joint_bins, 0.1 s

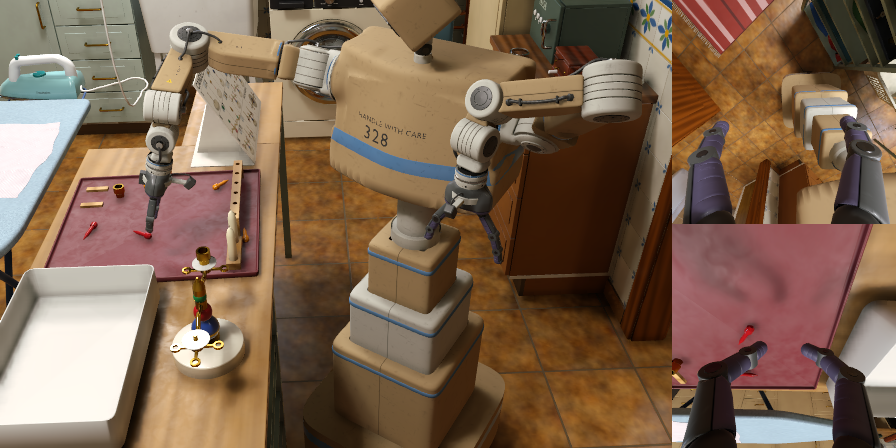R joints 117 61 -130 98 -71 -5 89, 401 -509 909, 15 -21 -97, 82 57 0, 39, tips 0 -28 146, 0 28 146. L joints 139 36 -111 140 -65 31 -76, 261 228 1041, 0 0 -100, 0 -100 0, 126, tips 0 75 146, 0 -74 147. Torso joints 501. Base. Camera 1329 634 1894, -68 -45 -58, -54 84 -1

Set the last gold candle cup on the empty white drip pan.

123 150 139 129 129 116 97 80 128 128 128 128 128 128 128 128 128 128 128 128 128 255 128 128 128 128 128 128 128 128 128 128
